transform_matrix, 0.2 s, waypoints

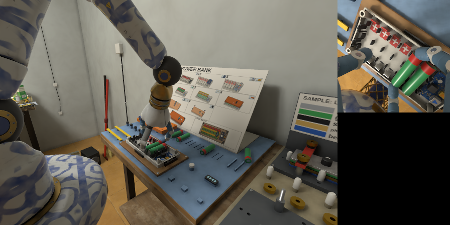R 395 110 911, -7 36 -93, 17 -91 -37, 71, tips 0 -43 146, 38 21 145, -38 21 145. Base. Camera 197 -349 1184, 48 81 -33, 86 -51 -1
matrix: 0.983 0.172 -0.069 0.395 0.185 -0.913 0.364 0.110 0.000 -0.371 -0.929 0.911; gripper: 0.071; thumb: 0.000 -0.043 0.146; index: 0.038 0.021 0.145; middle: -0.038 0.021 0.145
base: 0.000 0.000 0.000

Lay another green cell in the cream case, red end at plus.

matrix: 0.983 0.172 -0.068 0.395 0.185 -0.913 0.364 0.110 0.000 -0.370 -0.929 0.911; gripper: 0.056; thumb: 0.000 -0.045 0.146; index: 0.028 0.021 0.144; middle: -0.028 0.021 0.144
